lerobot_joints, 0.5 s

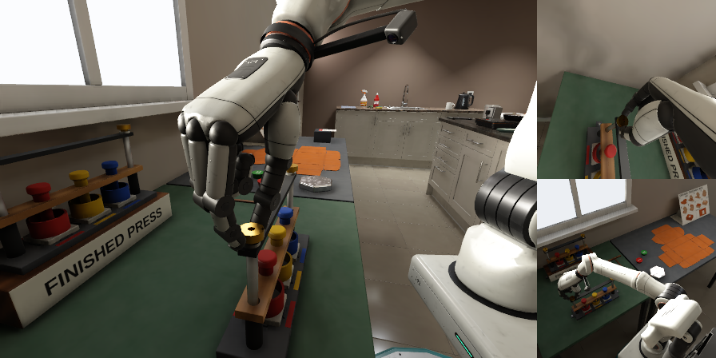R joints -11 -6 107 12 59 -66, 542 190 191, 1 0 -100, 67 75 0, 9, tips 15 46 177, 25 89 178, 9 63 98, -14 59 88, -31 57 79. Torso joints 411. Base. Camera 509 453 337, 4 -94 -33, -100 -4 0
{"j1.pos": -10.6, "j2.pos": -5.8, "j3.pos": 107.5, "j4.pos": 12.3, "j5.pos": 59.2, "j6.pos": -66.2, "grip.pos": 6, "thumb_x.pos": 14.6, "thumb_y.pos": 46.1, "thumb_z.pos": 176.7, "index_x.pos": 25.2, "index_y.pos": 89.1, "index_z.pos": 177.8, "middle_x.pos": 9.4, "middle_y.pos": 62.9, "middle_z.pos": 98.2, "ring_x.pos": -13.8, "ring_y.pos": 58.7, "ring_z.pos": 87.6, "little_x.pos": -30.9, "little_y.pos": 57.4, "little_z.pos": 78.9, "t1.pos": 410.8, "forward.pos": 0.0, "left.pos": 0.0, "turn_left.pos": 0.0}

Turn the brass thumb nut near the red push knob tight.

{"j1.pos": -10.7, "j2.pos": -5.9, "j3.pos": 107.5, "j4.pos": 12.3, "j5.pos": 59.2, "j6.pos": -66.1, "grip.pos": 12, "thumb_x.pos": 17.0, "thumb_y.pos": 41.4, "thumb_z.pos": 176.9, "index_x.pos": 25.3, "index_y.pos": 94.0, "index_z.pos": 177.7, "middle_x.pos": 9.4, "middle_y.pos": 62.8, "middle_z.pos": 97.4, "ring_x.pos": -13.9, "ring_y.pos": 58.8, "ring_z.pos": 87.1, "little_x.pos": -30.6, "little_y.pos": 57.4, "little_z.pos": 78.8, "t1.pos": 410.9, "forward.pos": 0.0, "left.pos": 0.0, "turn_left.pos": 0.0}
